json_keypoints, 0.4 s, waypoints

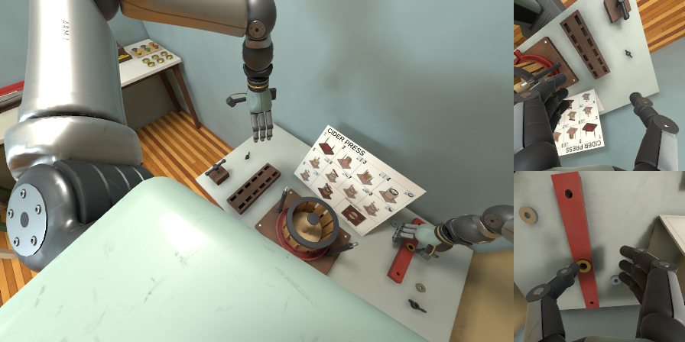R 523 -408 83, 0 1 -100, 23 97 1, 60, tips 0 -40 145, 23 39 147, 0 38 146, -23 38 147. L 507 270 373, 1 -1 -100, 71 70 0, 95, tips 0 57 145, 23 -56 147, 0 -56 147, -23 -56 147. Base. Camera 114 33 800, 45 28 -85, 52 -85 0
{"right": {"points": [523.3, -409.4, 203.2, 514.3, -446.8, 82.8, 532.4, -369.3, 83.7], "thumb": [0.0, -39.6, 144.8], "index": [23.0, 38.6, 146.6], "middle": [0.0, 37.7, 146.4], "ring": [-23.0, 37.8, 146.6]}, "left": {"points": [506.0, 271.0, 492.7, 548.2, 310.4, 372.8, 466.3, 229.8, 372.6], "thumb": [0.0, 56.9, 145.4], "index": [23.0, -55.9, 146.6], "middle": [0.0, -55.7, 146.9], "ring": [-23.0, -55.8, 147.1]}, "base": [0.0, 0.0, 0.000]}

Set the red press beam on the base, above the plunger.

{"right": {"points": [523.5, -408.1, 203.7, 514.5, -445.9, 83.3, 532.7, -368.0, 84.1], "thumb": [0.0, -39.7, 144.6], "index": [23.0, 38.3, 145.9], "middle": [0.0, 38.4, 146.0], "ring": [-23.0, 37.8, 146.5]}, "left": {"points": [506.3, 273.2, 492.1, 548.6, 312.7, 372.1, 466.3, 231.7, 372.1], "thumb": [0.0, 57.3, 145.3], "index": [23.0, -56.3, 146.6], "middle": [0.0, -56.0, 146.8], "ring": [-23.0, -56.1, 147.0]}, "base": [-0.2, -5.3, 0.017]}
